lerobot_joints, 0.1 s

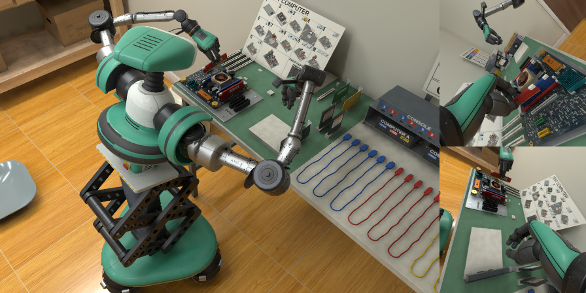R joints 114 81 -65 107 120 -89 -27, 456 -302 1021, -2 -1 -100, 49 87 -2, 5, tips 15 37 125, 24 57 126, 6 57 126, -10 40 66, -22 39 59. L joints -38 106 65 118 138 -49 -67, 487 144 948, 31 -27 -91, 4 96 -27, 1, tips 15 -40 125, 23 -55 125, 6 -56 125, -10 -42 56, -22 -41 51. Torso joints 126. Base. Camera -412 -952 1964, 43 51 -74, 76 -65 -1
{"right_j1.pos": 113.6, "right_j2.pos": 81.5, "right_j3.pos": -64.9, "right_j4.pos": 106.6, "right_j5.pos": 119.8, "right_j6.pos": -88.9, "right_j7.pos": -26.9, "right_grip.pos": 6, "right_thumb_x.pos": 15.1, "right_thumb_y.pos": 36.7, "right_thumb_z.pos": 124.6, "right_index_x.pos": 23.7, "right_index_y.pos": 57.1, "right_index_z.pos": 125.9, "right_middle_x.pos": 6.2, "right_middle_y.pos": 57.2, "right_middle_z.pos": 125.7, "right_ring_x.pos": -10.0, "right_ring_y.pos": 40.0, "right_ring_z.pos": 65.7, "right_little_x.pos": -21.6, "right_little_y.pos": 39.3, "right_little_z.pos": 59.2, "left_j1.pos": -38.4, "left_j2.pos": 105.6, "left_j3.pos": 65.1, "left_j4.pos": 118.3, "left_j5.pos": 137.7, "left_j6.pos": -48.9, "left_j7.pos": -67.0, "left_grip.pos": 1, "left_thumb_x.pos": 14.5, "left_thumb_y.pos": -39.6, "left_thumb_z.pos": 124.6, "left_index_x.pos": 23.3, "left_index_y.pos": -55.4, "left_index_z.pos": 125.3, "left_middle_x.pos": 5.5, "left_middle_y.pos": -56.2, "left_middle_z.pos": 125.1, "left_ring_x.pos": -9.6, "left_ring_y.pos": -42.0, "left_ring_z.pos": 56.1, "left_little_x.pos": -21.8, "left_little_y.pos": -41.5, "left_little_z.pos": 50.7, "t1.pos": 126.1, "forward.pos": 0.0, "left.pos": 0.0, "turn_left.pos": 0.0}

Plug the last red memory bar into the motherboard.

{"right_j1.pos": 113.6, "right_j2.pos": 81.4, "right_j3.pos": -64.9, "right_j4.pos": 106.6, "right_j5.pos": 119.7, "right_j6.pos": -88.9, "right_j7.pos": -26.9, "right_grip.pos": 6, "right_thumb_x.pos": 14.9, "right_thumb_y.pos": 36.1, "right_thumb_z.pos": 124.5, "right_index_x.pos": 23.7, "right_index_y.pos": 57.1, "right_index_z.pos": 125.9, "right_middle_x.pos": 6.2, "right_middle_y.pos": 57.0, "right_middle_z.pos": 125.6, "right_ring_x.pos": -10.0, "right_ring_y.pos": 39.9, "right_ring_z.pos": 65.8, "right_little_x.pos": -20.9, "right_little_y.pos": 38.9, "right_little_z.pos": 59.4, "left_j1.pos": -37.4, "left_j2.pos": 102.9, "left_j3.pos": 63.8, "left_j4.pos": 124.3, "left_j5.pos": 134.5, "left_j6.pos": -46.4, "left_j7.pos": -64.5, "left_grip.pos": 0, "left_thumb_x.pos": 16.6, "left_thumb_y.pos": -57.0, "left_thumb_z.pos": 117.5, "left_index_x.pos": 21.8, "left_index_y.pos": -47.4, "left_index_z.pos": 122.2, "left_middle_x.pos": 5.3, "left_middle_y.pos": -48.7, "left_middle_z.pos": 121.6, "left_ring_x.pos": -9.8, "left_ring_y.pos": -41.8, "left_ring_z.pos": 56.3, "left_little_x.pos": -21.2, "left_little_y.pos": -40.7, "left_little_z.pos": 51.1, "t1.pos": 126.1, "forward.pos": 0.0, "left.pos": 0.0, "turn_left.pos": 0.0}
